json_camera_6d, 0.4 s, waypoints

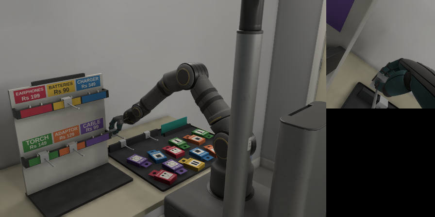R -217 113 1370, -30 87 39, -58 -49 65, 16, tips 15 44 100, 18 72 105, 4 73 105. Base. Camera 682, 0 -94 -34
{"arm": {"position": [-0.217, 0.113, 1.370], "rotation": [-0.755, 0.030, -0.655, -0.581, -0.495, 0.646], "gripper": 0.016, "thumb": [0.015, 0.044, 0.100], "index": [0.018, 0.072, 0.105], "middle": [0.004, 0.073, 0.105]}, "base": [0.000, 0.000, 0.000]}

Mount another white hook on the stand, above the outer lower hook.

{"arm": {"position": [-0.184, 0.045, 1.222], "rotation": [-0.799, 0.055, -0.598, -0.570, -0.386, 0.726], "gripper": 0.001, "thumb": [0.015, 0.053, 0.095], "index": [0.018, 0.067, 0.105], "middle": [0.004, 0.067, 0.104]}, "base": [0.000, 0.000, 0.000]}
